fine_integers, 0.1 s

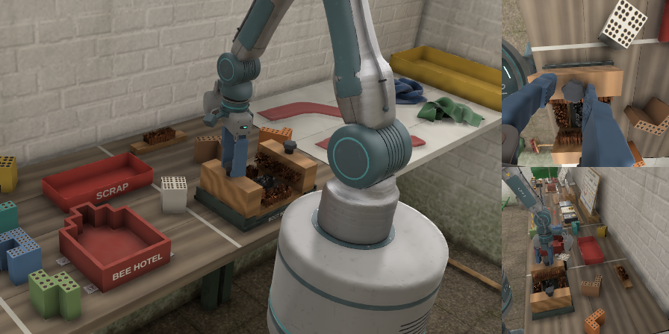R 406 23 132, 0 1 -100, 95 -30 -1, 48. Base. Camera -560 900 843, 62 -62 -48, -66 -75 11
40572,2302,13206,-25248,-18564,-2,4764,0,0,0

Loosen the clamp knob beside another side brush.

40457,2264,13197,-25721,-17893,8,2465,-1,-6,-5
